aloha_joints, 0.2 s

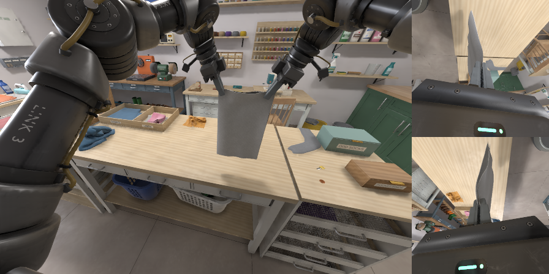R joints 130 3 -119 43 -71 54 48, 673 -85 1291, 23 37 -90, -97 0 -25, 3. L joints 130 3 -121 44 -68 56 50, 674 84 1292, 22 -38 -90, 97 -1 24, 3. Torso joints 736. Base. Camera 136 20 1450, 80 19 -57, 23 -97 0
[2.269, 0.047, -2.118, 0.772, -1.188, 0.969, 0.876, 0.02, 2.261, 0.048, -2.082, 0.759, -1.238, 0.936, 0.840, 0.03, 0.736, 0.000, 0.000, 0.000]

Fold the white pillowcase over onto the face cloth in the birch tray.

[2.270, 0.048, -2.119, 0.773, -1.188, 0.971, 0.876, 0.00, 2.261, 0.046, -2.084, 0.757, -1.238, 0.939, 0.840, 0.00, 0.736, 0.000, 0.000, 0.003]
